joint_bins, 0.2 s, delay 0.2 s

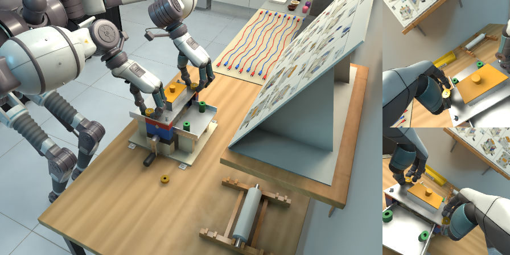R joints 147 48 -100 128 68 -79 82, 665 -96 975, 1 1 -100, 100 1 1, 23, tips 22 38 152, 35 82 154, 8 82 154. L joints 134 45 -86 118 65 -85 71, 728 93 973, -1 2 -100, -100 3 1, 23, tips 20 -37 151, 34 -81 154, 7 -80 153. Torso joints 285. Base. Camera 1121 -716 1607, -32 65 -68, 89 45 1

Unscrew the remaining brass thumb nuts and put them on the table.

133 108 121 115 149 96 194 49 128 127 130 127 126 129 129 127 129 123 132 133 116 166 150 48 33 130 122 127 127 130 128 129 130 128 129 128 128 128
